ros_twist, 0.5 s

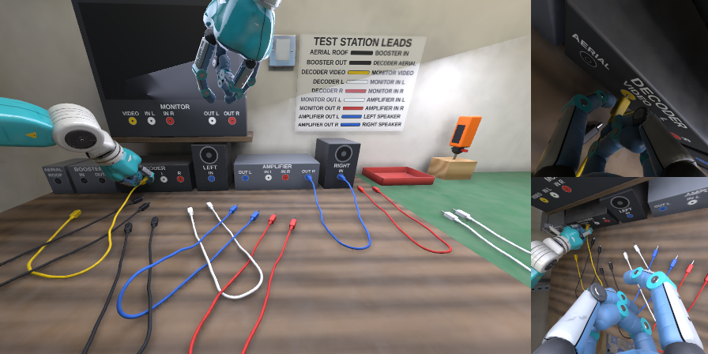R 478 71 1083, 47 45 -76, -55 -52 -66, 0, tips 0 16 97, 15 0 123, 0 -16 73, -15 0 123. L 653 363 868, 65 3 -76, 76 3 65, 0, tips 0 -16 97, 15 0 123, 0 16 73, -15 0 123. Base. Head 0 20. Camera 170 0 1059, 94 0 -35, 0 -100 0

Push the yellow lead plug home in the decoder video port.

right_twist: {linear: {x: 0.000, y: 0.000, z: 0.000}, angular: {x: 0.00, y: 0.00, z: 0.00}}
right_gripper: {position: 0.000}
right_thumb: {thumb_x: 0.000, thumb_y: 0.000, thumb_z: 0.000}
right_index: {index_x: 0.000, index_y: 0.000, index_z: 0.000}
right_middle: {middle_x: 0.000, middle_y: 0.000, middle_z: 0.000}
right_ring: {ring_x: 0.000, ring_y: 0.000, ring_z: 0.000}
left_twist: {linear: {x: -0.036, y: -0.001, z: -0.005}, angular: {x: 0.00, y: 0.02, z: 0.00}}
left_gripper: {position: 0.000}
left_thumb: {thumb_x: 0.000, thumb_y: 0.000, thumb_z: 0.000}
left_index: {index_x: 0.000, index_y: 0.000, index_z: 0.000}
left_middle: {middle_x: 0.000, middle_y: 0.000, middle_z: 0.000}
left_ring: {ring_x: 0.000, ring_y: 0.000, ring_z: 0.000}
cmd_vel: {linear: {x: 0.000, y: 0.000}, angular: {z: 0.000}}
head: {pan: 0.00, tilt: 0.00}
